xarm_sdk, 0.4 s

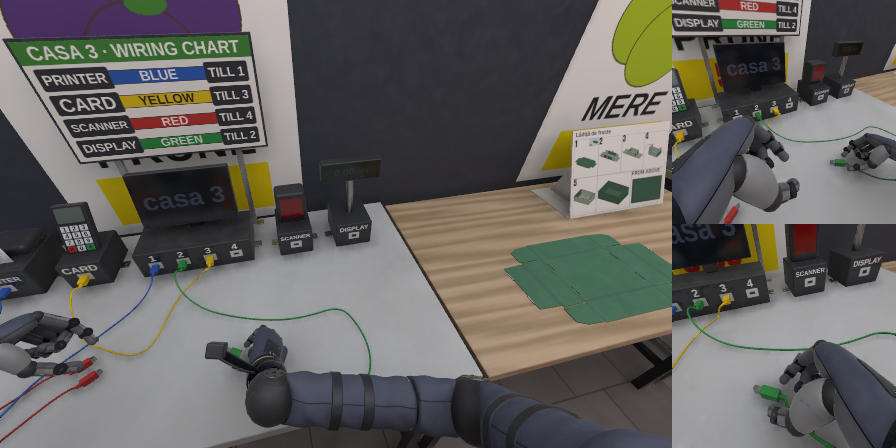R 470 111 26, 30 58 -76, 87 -49 -4, 16, tips 15 25 124, 15 69 125, 6 43 74, -10 40 66, -21 39 60. L 442 332 178, -3 -65 -76, -98 17 -11, 13, tips 14 -27 124, 15 -67 125, 7 -44 74, -10 -40 66, -21 -39 59. Base. Head -12 40. Camera 134 -17 632, 75 -16 -64, -21 -98 0
right.set_servo_cartesian([469.9, 111.4, 25.7, -177.2, -40.7, 58.8])
right.set_gripper_position(142)
right.move_thumb(15.0, 25.1, 124.3)
right.move_index(15.1, 68.7, 125.4)
right.move_middle(6.1, 43.5, 74.2)
right.move_ring(-9.8, 40.4, 65.9)
right.move_little(-21.2, 38.8, 59.5)
left.set_servo_cartesian([441.9, 331.6, 177.6, -172.0, -39.9, -105.2])
left.set_gripper_position(116)
left.move_thumb(14.5, -27.1, 124.0)
left.move_index(14.9, -66.8, 125.5)
left.move_middle(6.5, -43.5, 73.9)
left.move_ring(-10.3, -40.1, 66.4)
left.move_little(-21.2, -39.1, 59.3)
base.move(0.0, 0.0, 0.0)
head.move(-12.2, 39.7)

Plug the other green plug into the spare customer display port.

right.set_servo_cartesian([475.6, 120.4, 13.5, -177.4, -40.8, 58.7])
right.set_gripper_position(140)
right.move_thumb(14.8, 25.1, 124.3)
right.move_index(14.9, 69.0, 125.3)
right.move_middle(5.8, 43.1, 74.0)
right.move_ring(-9.8, 40.4, 66.0)
right.move_little(-21.0, 38.9, 59.4)
left.set_servo_cartesian([441.9, 331.3, 177.5, -172.0, -40.0, -105.2])
left.set_gripper_position(118)
left.move_thumb(14.3, -26.8, 124.1)
left.move_index(14.8, -67.0, 125.5)
left.move_middle(5.7, -43.6, 74.1)
left.move_ring(-10.4, -40.0, 66.3)
left.move_little(-21.6, -38.8, 59.4)
